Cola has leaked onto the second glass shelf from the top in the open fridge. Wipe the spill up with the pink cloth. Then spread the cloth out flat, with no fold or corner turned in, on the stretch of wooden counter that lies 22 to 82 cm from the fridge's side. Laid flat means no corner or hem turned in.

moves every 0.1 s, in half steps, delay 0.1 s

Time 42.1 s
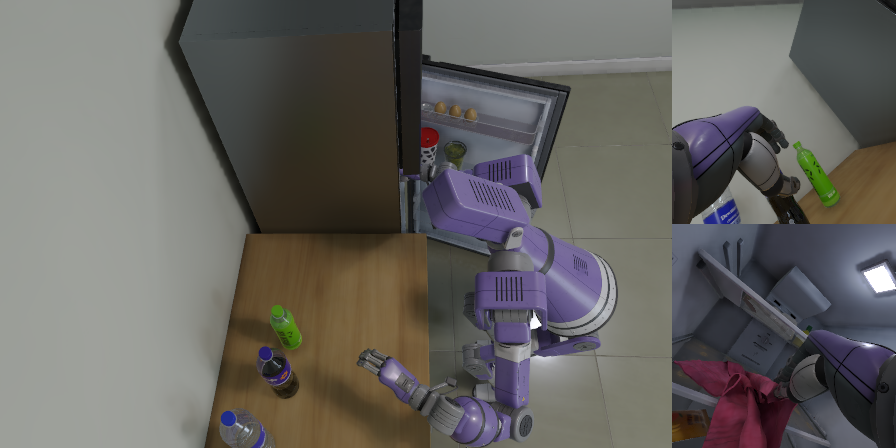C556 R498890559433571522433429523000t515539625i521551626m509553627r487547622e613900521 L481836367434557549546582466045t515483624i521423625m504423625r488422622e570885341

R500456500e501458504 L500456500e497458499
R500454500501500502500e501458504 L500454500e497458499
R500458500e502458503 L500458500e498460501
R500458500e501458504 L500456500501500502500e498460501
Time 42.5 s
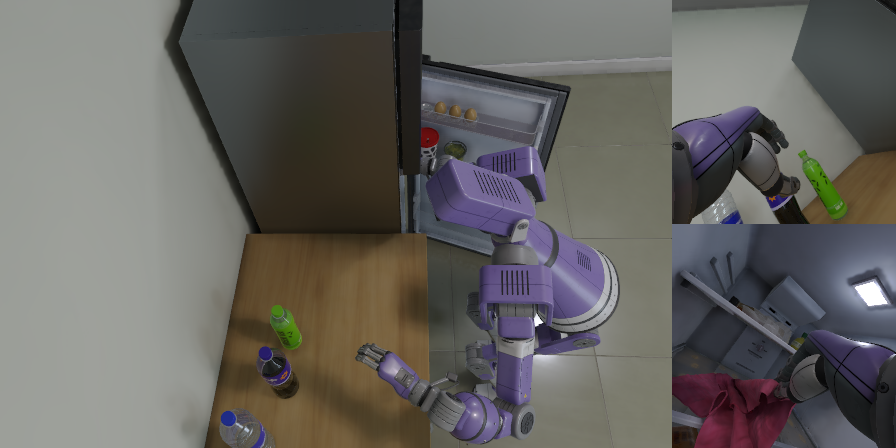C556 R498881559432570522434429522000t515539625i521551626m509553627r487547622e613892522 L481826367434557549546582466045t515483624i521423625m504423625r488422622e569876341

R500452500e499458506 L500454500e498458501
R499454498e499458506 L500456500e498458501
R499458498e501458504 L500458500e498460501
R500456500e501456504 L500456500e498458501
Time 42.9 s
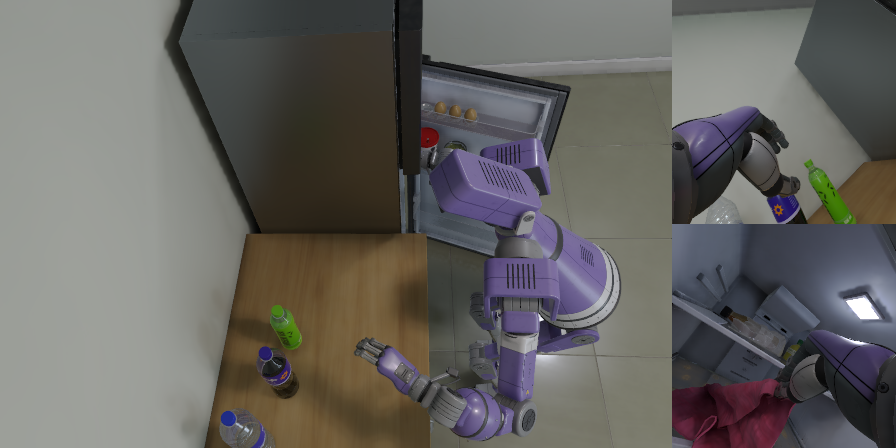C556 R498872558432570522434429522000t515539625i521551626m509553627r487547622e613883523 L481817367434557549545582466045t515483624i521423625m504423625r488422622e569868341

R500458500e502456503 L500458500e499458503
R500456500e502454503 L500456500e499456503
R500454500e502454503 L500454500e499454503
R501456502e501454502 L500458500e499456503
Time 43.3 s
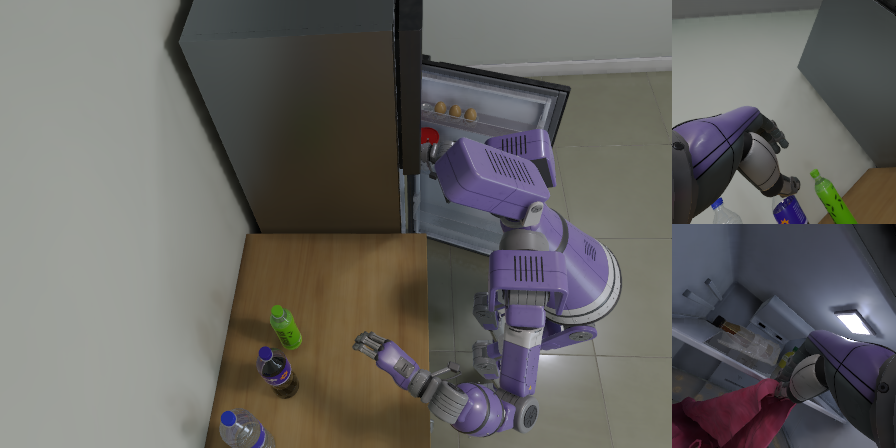C556 R498862559432570522434428522000t515539625i521551626m509553627r487547622e614874524 L481808367434557549545582466045t515483624i521423625m504423625r488422622e568859341

R500458500e503454501 L500460500e502456503
R500466500e506454501 L500466500e504460507
R500472500e506452498 L500470500e507462510
R502488499499500498500e507466500 L498486501499500498500e508474509
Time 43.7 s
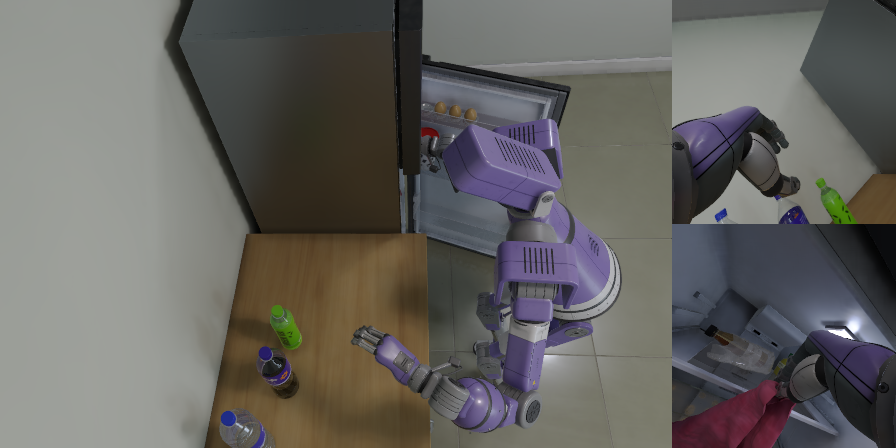C556 R498854559432570522434428522000t515539625i521551626m509553627r487547622e614864524 L481799367434556549545583466045t515483624i521423625m504423625r488422622e569850342

R502498499e506482501 L498498501e505488504
R502504499501500497500e502496503 L499502498499500498500
Re499500503
hold
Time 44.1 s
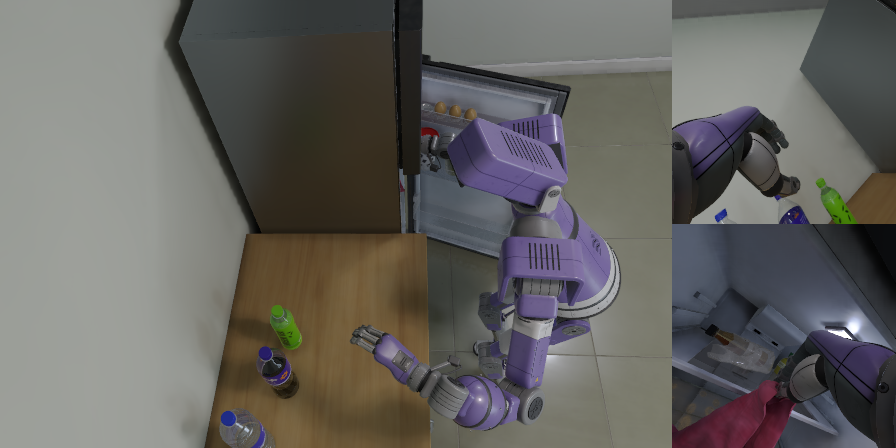C556 R498854558433571522433430522000t515539625i521551626m509553627r487547622e615859524 L481799367434558549546582465045t515483624i521423625m504423625r488422622e570846343

hold
hold
hold
hold
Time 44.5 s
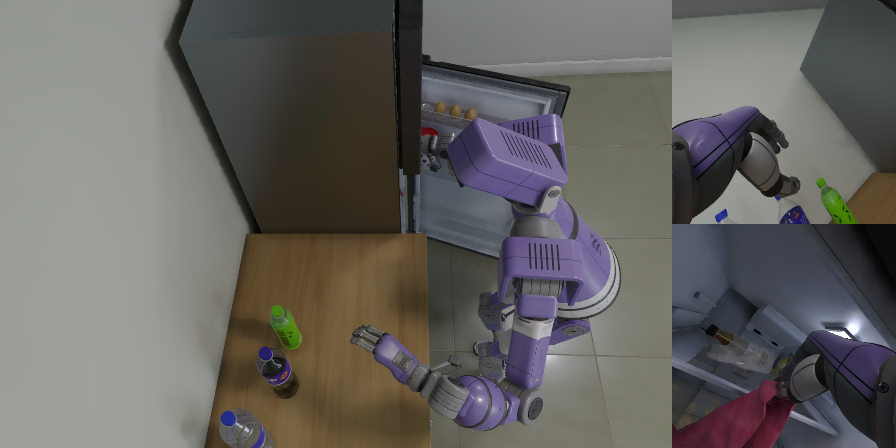C556 R498854559433571522433429522000t515539625i521551626m509553627r487547622e615860524 L481799367434558549546582465045t515483624i521423625m504423625r488422622e570846343

hold
hold
hold
hold
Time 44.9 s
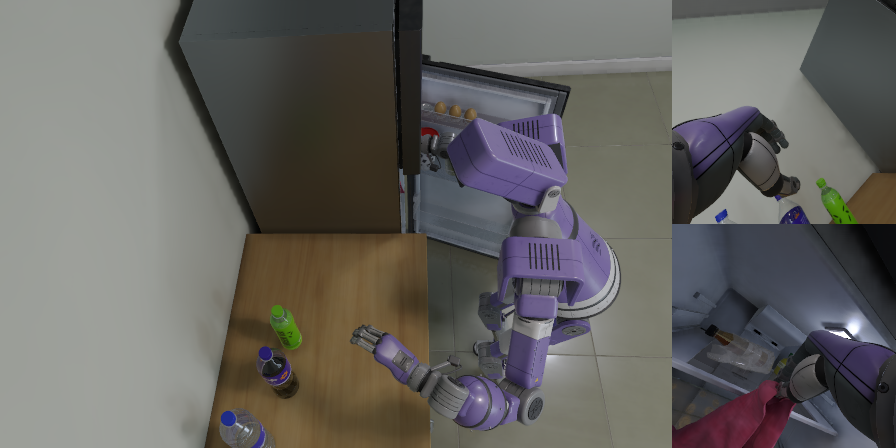C556 R498854559433571522433429522000t515539625i521551626m509553627r487547622e615860524 L481799367434558549546582465045t515483624i521423625m504423625r488422622e570846343

L500500500
hold
hold
hold
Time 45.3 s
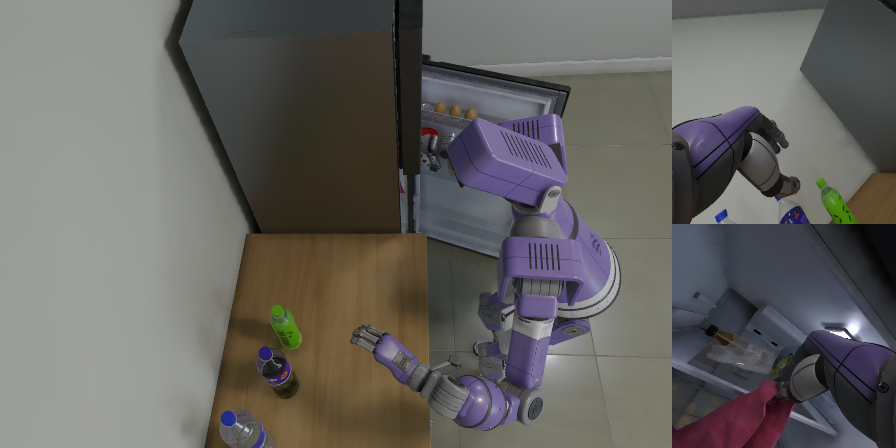C556 R498854559433571522433429522000t515539625i521551626m509553627r487547622e615860524 L481799367434558549546582465045t515483624i521423625m504423625r488422622e570846343

hold
hold
hold
hold
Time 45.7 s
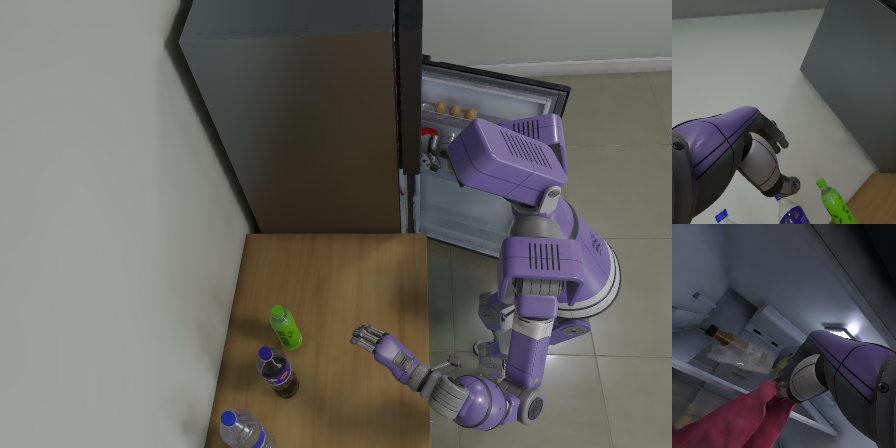C556 R498854559433571522433429522000t515539625i521551626m509553627r487547622e615860524 L481799367434558549546582465045t515483624i521423625m504423625r488422622e570846343

R506500491497496502500
R515500478495494503500
R527502461493490507500
R536506445490486511500
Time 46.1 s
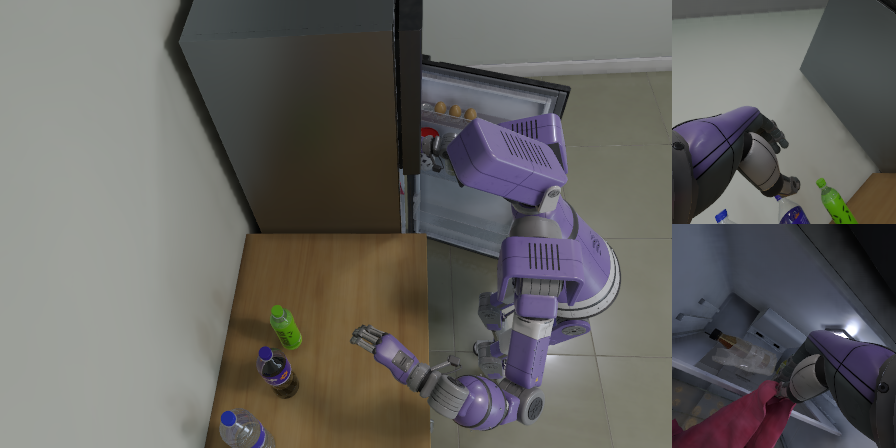C556 R500854555431570519433429522000t515539625i521551626m509553627r487547622e618859524 L481799367434558549546582465045t515483624i521423625m504423625r488422622e570846343

R545508430487482513500
R550508419485480514500
R553508413484480515500
R556508411483478518500
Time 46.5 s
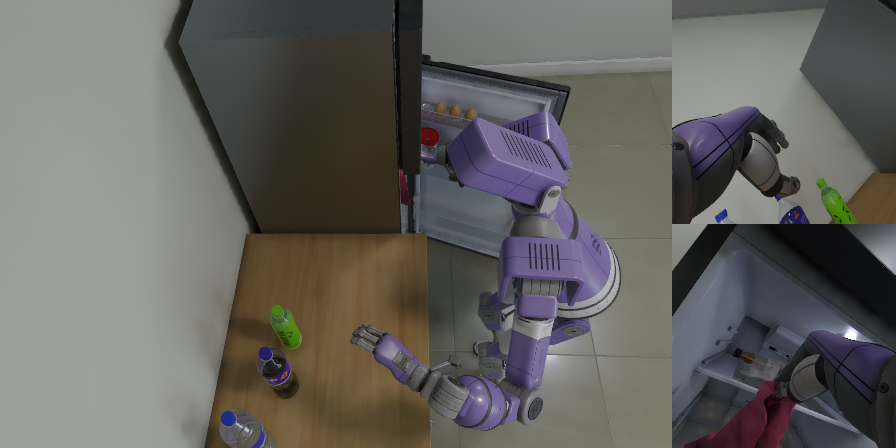C556 R510855540423564503438425521000t515539625i521551626m509553627r487547622e632854522 L481799367434558549546582465045t515483624i521423625m504423625r488422622e570846343

R555508412483478518500
R556510411482476516500
R553510413484478515500
R550510415484478515500
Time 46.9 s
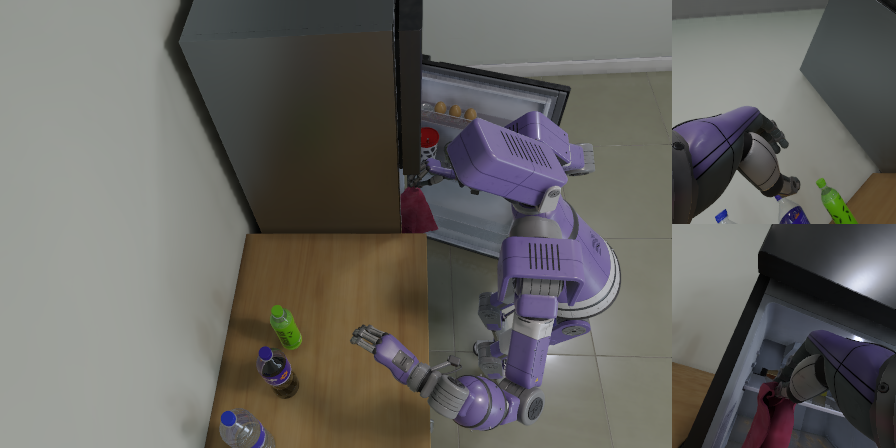C556 R521857521417554484444420521000t515539625i521551626m509553627r487547622e646842524 L481799367434558549546582465045t515483624i521423625m504423625r488422622e570846343

R547508422485480514500
R539506436489482512500
R529506453492486510500
R516504470494492506500
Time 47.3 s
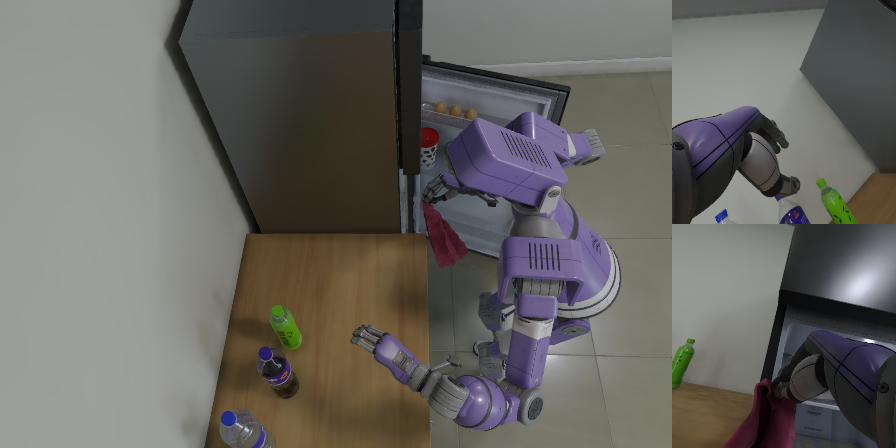C556 R531858505416544469449417522000t515539625i521551626m509553627r487547622e651833528 L481799367434558549546582465045t515483624i521423625m504423625r488422622e570846343

R509502485497496502500
hold
hold
hold
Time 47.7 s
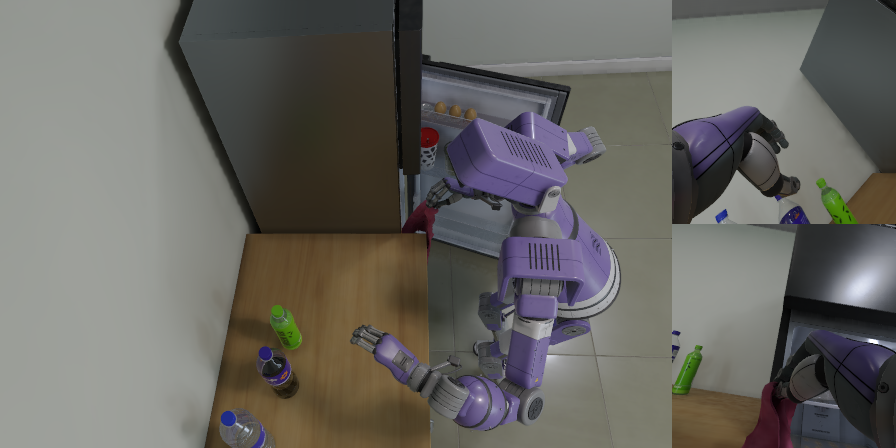C556 R532858502416542466450417522000t515539625i521551626m509553627r487547622e651832529 L481799367434558549546582465045t515483624i521423625m504423625r488422622e570846343

hold
hold
hold
hold
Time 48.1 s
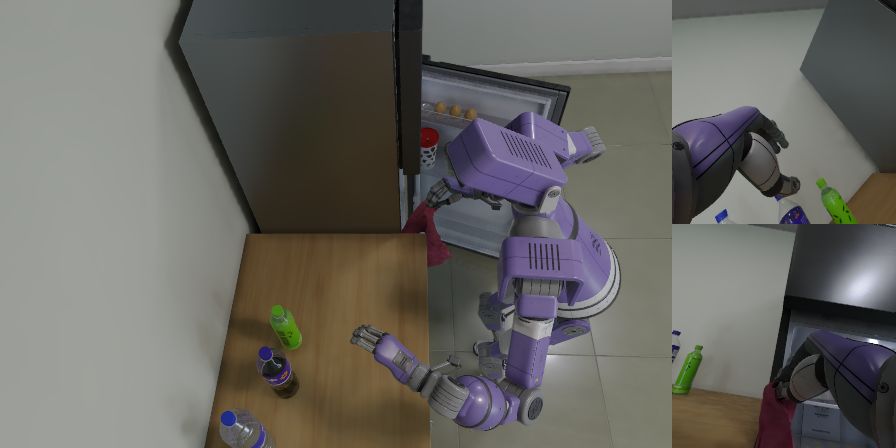C556 R532858502416542466450417522000t515539625i521551626m509553627r487547622e651832529 L481799367434558549546582465045t515483624i521423625m504423625r488422622e570846343

hold
hold
hold
hold
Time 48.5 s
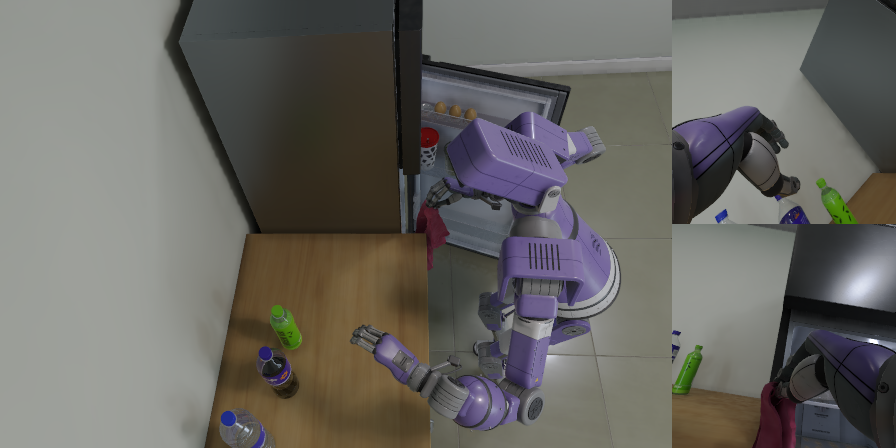C556 R532858502416542466450417522000t515539625i521551626m509553627r487547622e651832529 L481799367434558549546582465045t515483624i521423625m504423625r488422622e570846343

hold
hold
hold
hold
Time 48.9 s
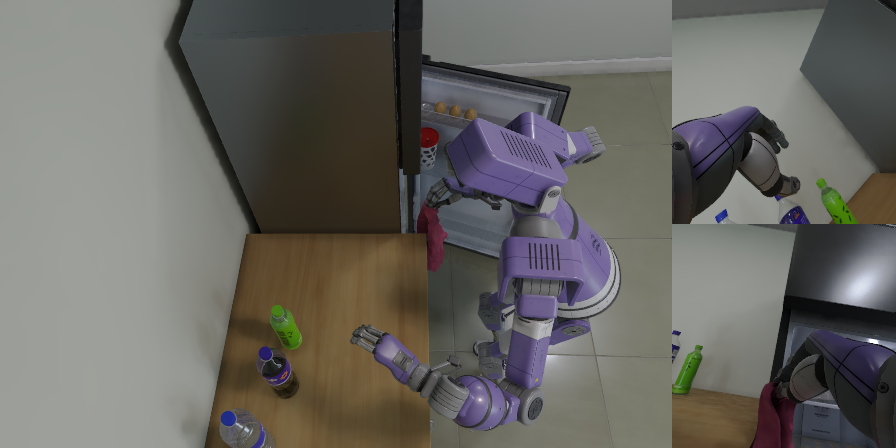C556 R532858502416542466450417522000t515539625i521551626m509553627r487547622e651832529 L481799367434558549546582465045t515483624i521423625m504423625r488422622e570846343

hold
hold
hold
hold
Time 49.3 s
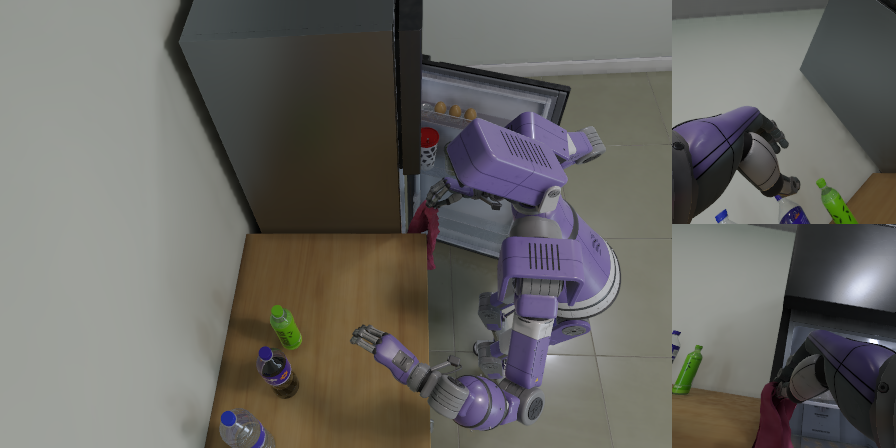C556 R532858502416542466450417522000t515539625i521551626m509553627r487547622e651832529 L481799367434558549546582465045t515483624i521423625m504423625r488422622e570846343

hold
hold
hold
hold
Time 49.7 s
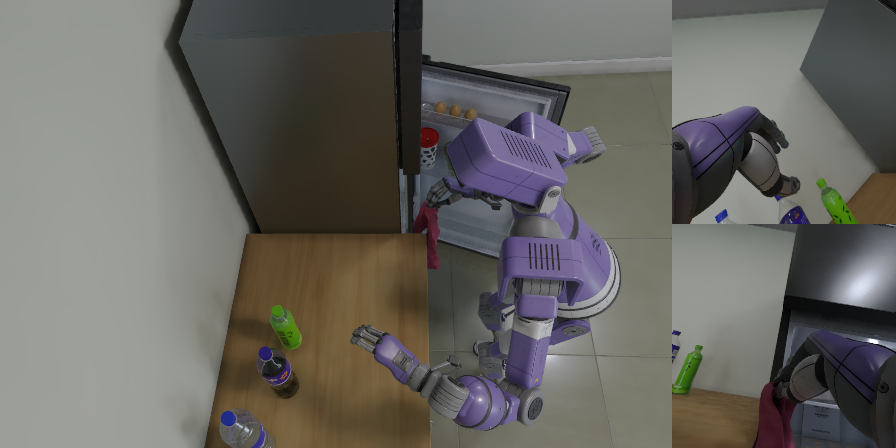C556 R532858502416542466450417522000t515539625i521551626m509553627r487547622e651832529 L481799367434558549546582465045t515483624i521423625m504423625r488422622e570846343

hold
hold
hold
hold
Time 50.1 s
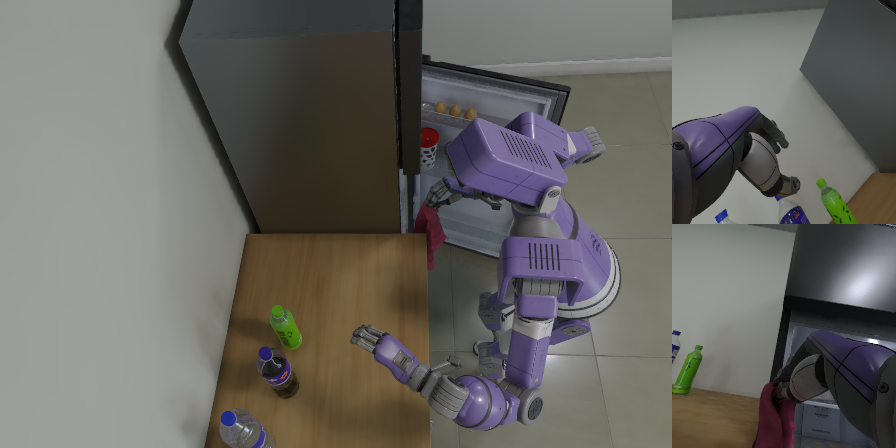C556 R532858502416542466450417522000t515539625i521551626m509553627r487547622e651832529 L481799367434558549546582465045t515483624i521423625m504423625r488422622e570846343

hold
hold
hold
hold
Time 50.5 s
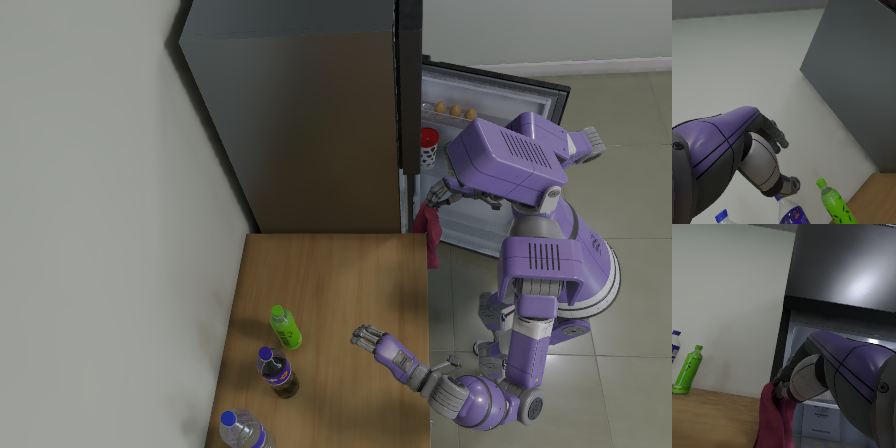C556 R532858502416542466450417522000t515539625i521551626m509553627r487547622e651832529 L481799367434558549546582465045t515483624i521423625m504423625r488422622e570846343

hold
hold
hold
R492496491504498502500 L503504501
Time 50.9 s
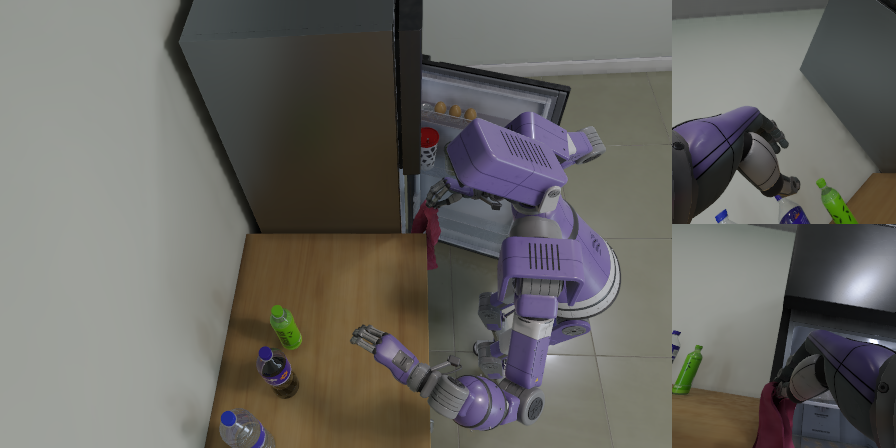C556 R532858502416542466450417522000t515539625i521551626m509553627r487547622e651832529 L481799367434558549546582465045t515483624i521423625m504423625r488422622e570846343

R483492478508496502500 L506508501501502497500
R470486462516494502500 L510518501501504494500
R460480447523492502500 L514524500501506494500
R450474430528490503500 L519532500501506494500
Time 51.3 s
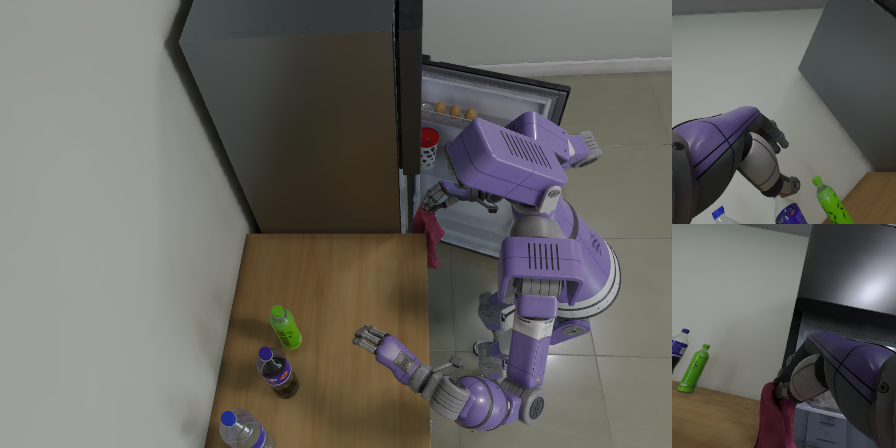C556 R528856497416543466450414514000t515539625i521551626m509553627r487547622e649836528 L483801367436559550547581465045t515483624i521423625m504423625r488422622e571847343

R443470420533488502500 L520536501502506492500
R438468416535486503500 L520538501502508492500
R438468416535486503500 L522538500502508492500
R438468416534486504500 L522538500502508492500
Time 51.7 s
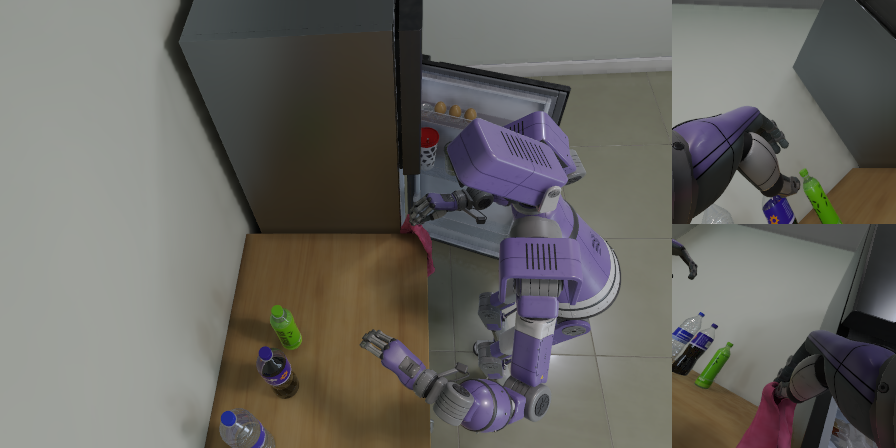C556 R516850480418549470452413489000t515539625i521551626m509553627r487547622e639849522 L487809368442561554549579464045t515483624i521423625m504423625r488422622e575850346

R438468416534486504500 L523538502502508492500
R439464421535490503500 L523538502502508492500
R441460429535494503500 L522538500501508490500
R447454441533502502500 L522538500501508490500
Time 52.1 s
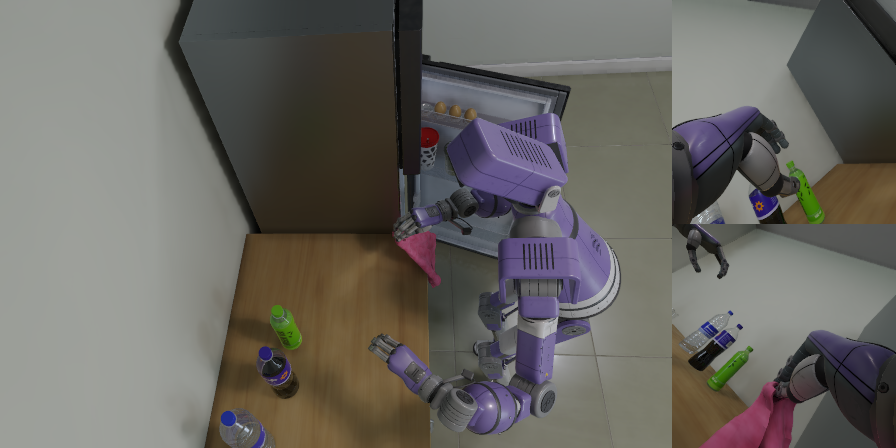C556 R504844464418553477456417465000t515539625i521551626m509553627r487547622e619862514 L492817368449564558552576462045t515483624i521423625m504423625r488422622e579852348

R449448452532508501500e397530434 L522538500502508492500
R453440464530516502500e392518441 L522538500502508492500
R454436473528522503500e387506452 L521538503502510492500
R454436477528524503500e384494459 L521538503500510493500
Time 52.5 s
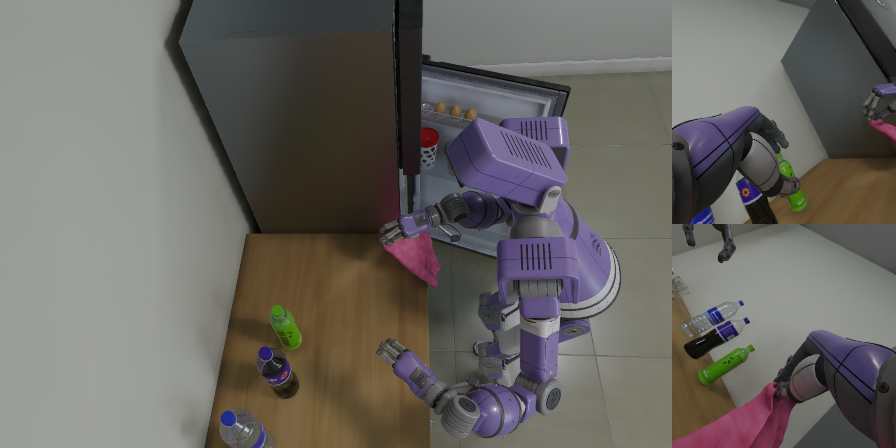C556 R493833455416555496454426450000t515539625i521551626m509553627r487547622e598869501 L497825368456566561554574460045t515483624i521423625m504423625r488422622e584854350

R455436479528524503500e380484466 L523538502500508493500
R457438478527524504500e381474475 L522538500502508492500
R460442479526524507500e386466479 L522538500501508490500
R465448480523524509500e410464483 L522538500501508490500
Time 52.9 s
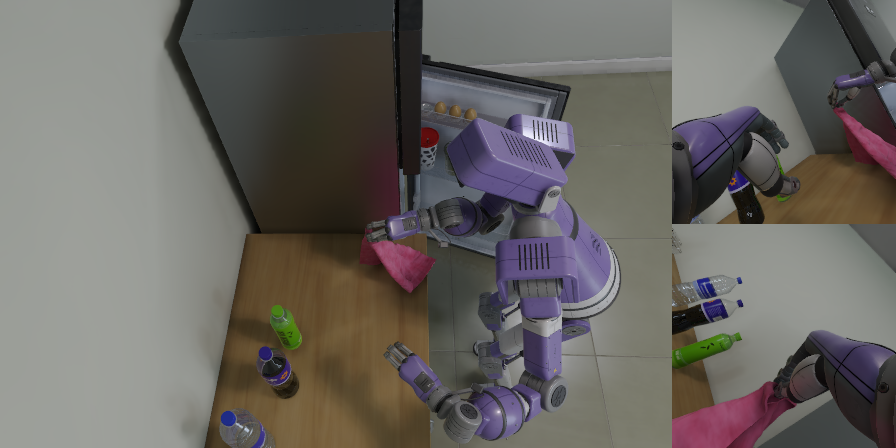C556 R484819451416550521447435446000t515539625i521551626m509553627r487547622e574866493 L502833369464568564556571457045t515483624i521423625m504423625r488422622e587855352

R472456483517524515500e432468484 L523538502502508492500
R480462484511526521500e451474491 L523538502502508492500
R484472487508526523500e459478496 L521540503502508492500
R487474487508524526500e463478498 L520536501502508492500
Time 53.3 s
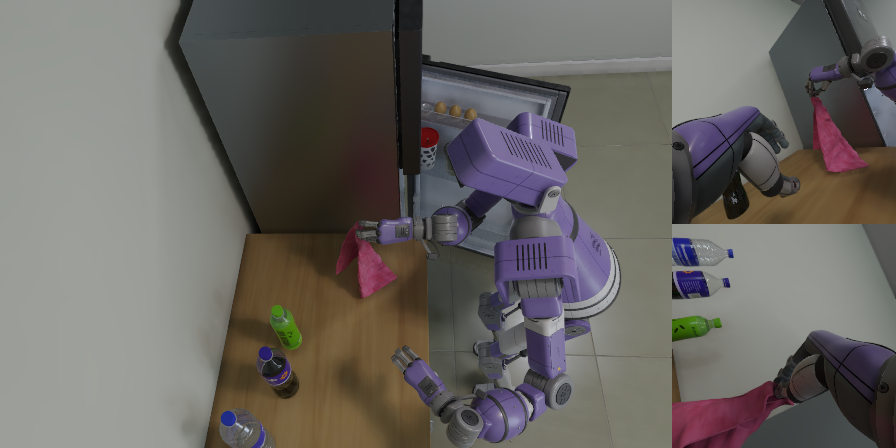C556 R479810449417537542445435448000t515539625i521551626m509553627r487547622e558859489 L507841369471569567558568454045t515483624i521423625m504423625r488422622e591855354

R486476485509524528500e461476499 L523538502502508492500
R487476487508524526500e459470496 L523538502502508492500
R487474487508526526500e456464495 L522538500502508492500
R488478489506522524500e456464495 L519534500500508493500
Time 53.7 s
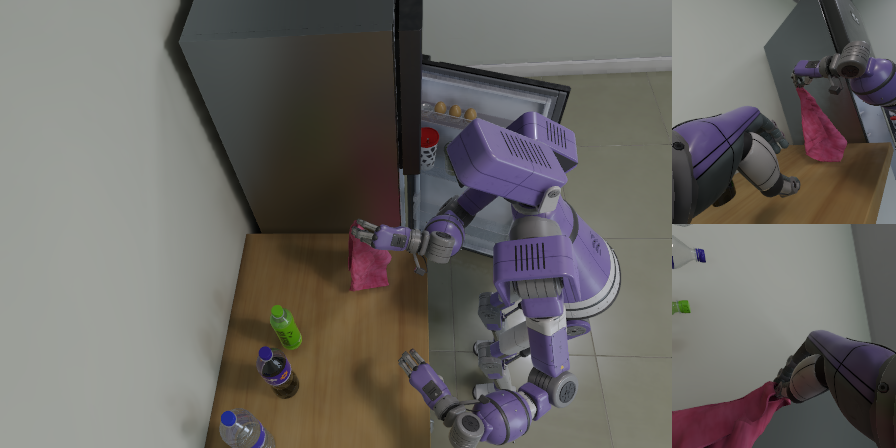C556 R476804447421519558449427454000t515539625i521551626m509553627r487547622e550854489 L512849370479569569559565452045t515483624i521423625m504423625r488422622e594856355

R489480490504518521500e458464499 L516530502500506493500
R493486493504514514500e467472498 L511522502499504496500
R495488496504510509500e477478498 L507512500501502497500
Re490490499 L504506499
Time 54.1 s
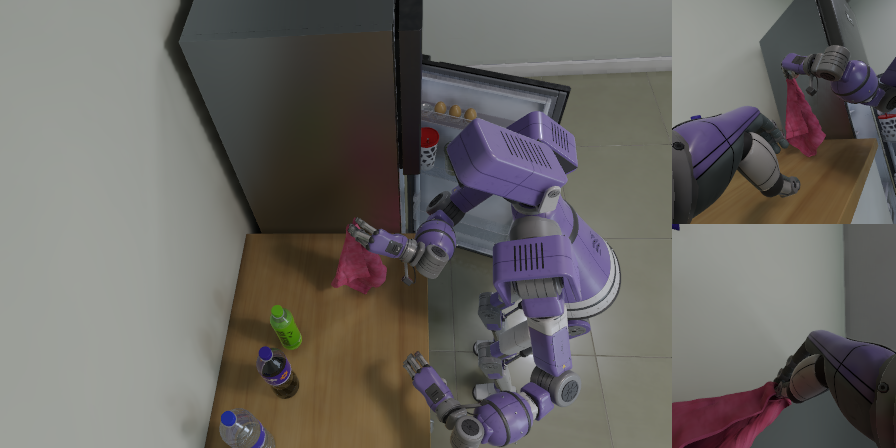C556 R474800445427506568454422458000t515539625i521551626m509553627r487547622e542847488 L515855370485570570559563450045t515483624i521423625m504423625r488422622e596856356

hold
R500502500
hold
hold
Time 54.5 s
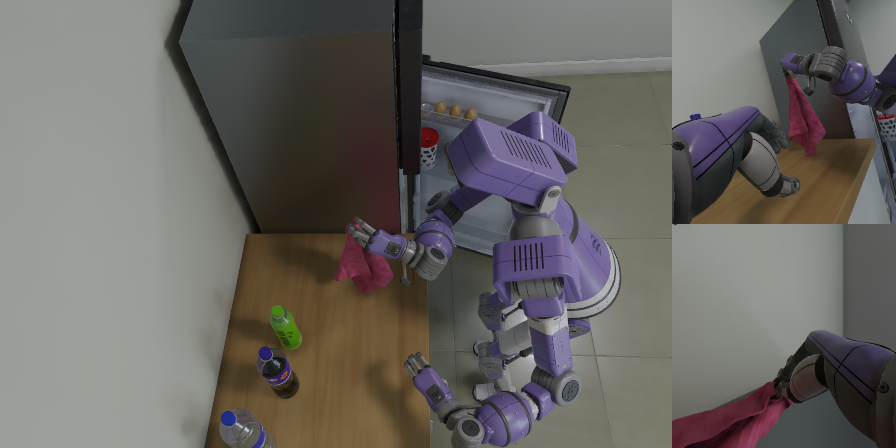C556 R474799445428505569455421458000t515539625i521551626m509553627r487547622e540846488 L515855370485570570560563450045t515483624i521423625m504423625r488422622e596856356

hold
hold
hold
hold
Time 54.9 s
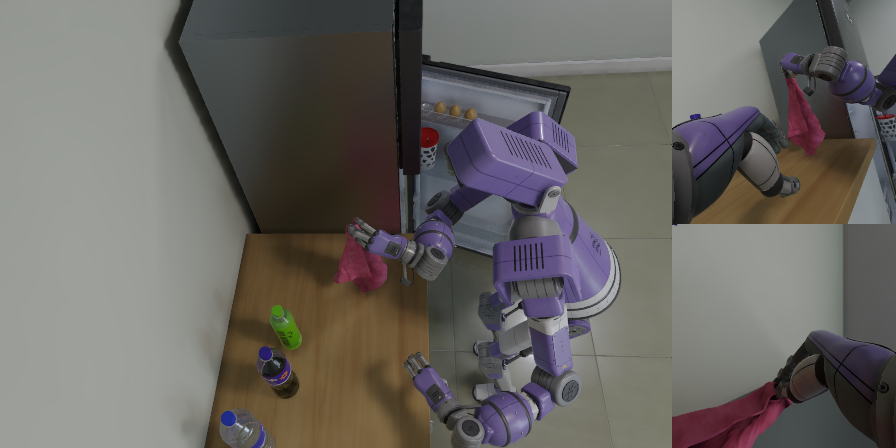C556 R474800445428505569455421458000t515539625i521551626m509553627r487547622e540846488 L515855370485570570560563450045t515483624i521423625m504423625r488422622e596856356

hold
hold
hold
hold
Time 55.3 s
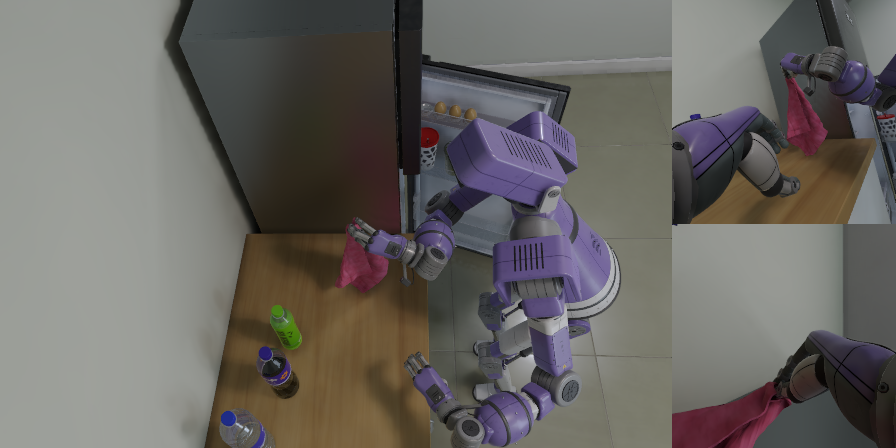C556 R474800445428505569455421458000t515539625i521551626m509553627r487547622e540846488 L515855370485570570560563450045t515483624i521423625m504423625r488422622e596856356

hold
hold
hold
hold
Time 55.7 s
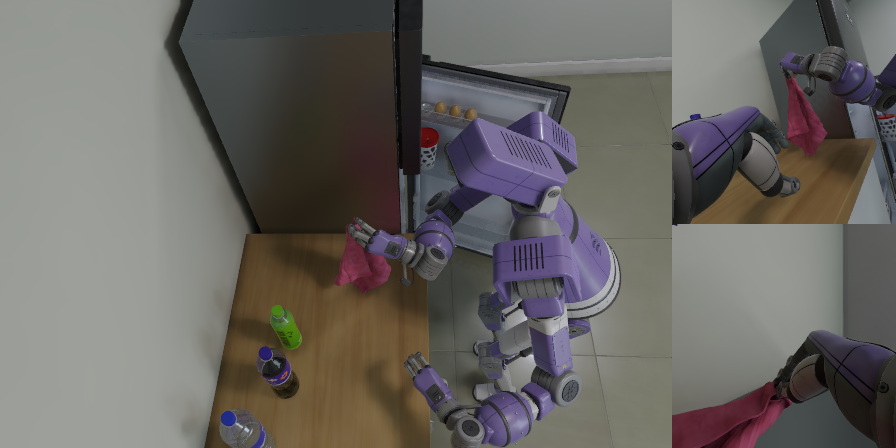C556 R474800445428505569455421458000t515539625i521551626m509553627r487547622e540846488 L515855370485570570560563450045t515483624i521423625m504423625r488422622e596856356

hold
hold
hold
hold
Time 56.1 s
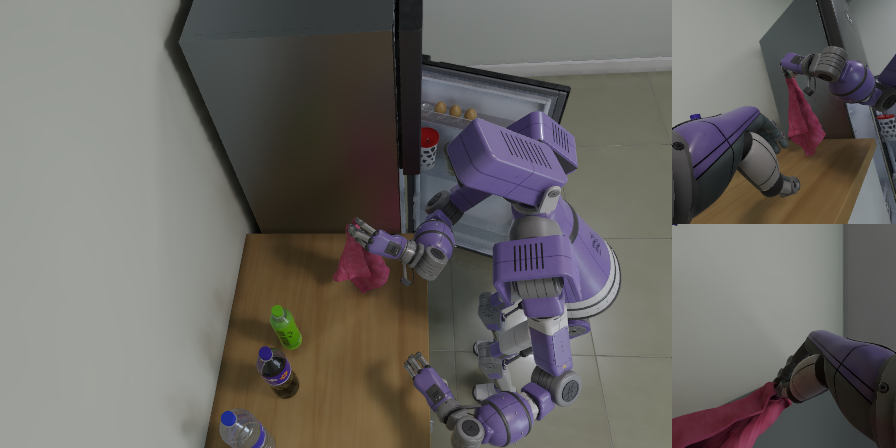C556 R474800445428505569455421458000t515539625i521551626m509553627r487547622e540846488 L515855370485570570560563450045t515483624i521423625m504423625r488422622e596856356

hold
hold
hold
hold
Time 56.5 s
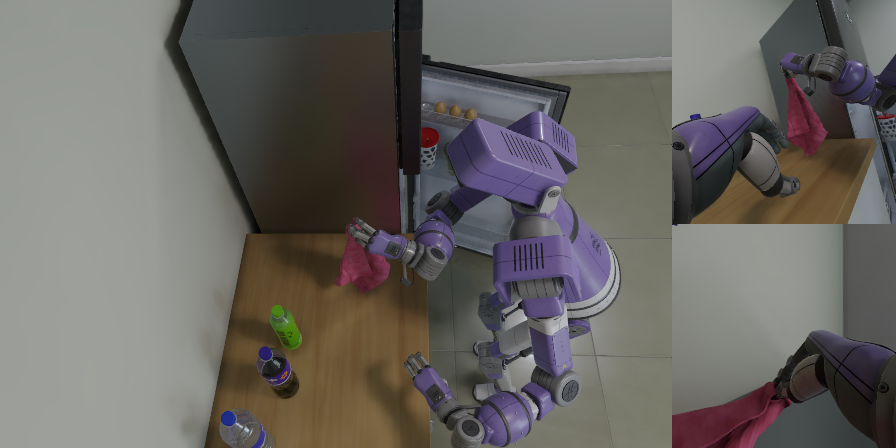C556 R474800445428505569455421458000t515539625i521551626m509553627r487547622e540846488 L515855370485570570560563450045t515483624i521423625m504423625r488422622e596856356

hold
hold
hold
hold
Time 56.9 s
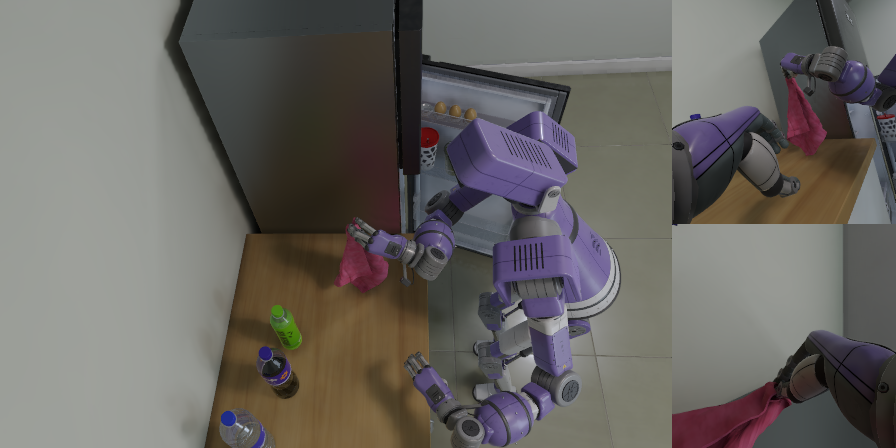C556 R474800445428505569455421458000t515539625i521551626m509553627r487547622e540846488 L515855370485570570560563450045t515483624i521423625m504423625r488422622e596856356

hold
hold
hold
hold
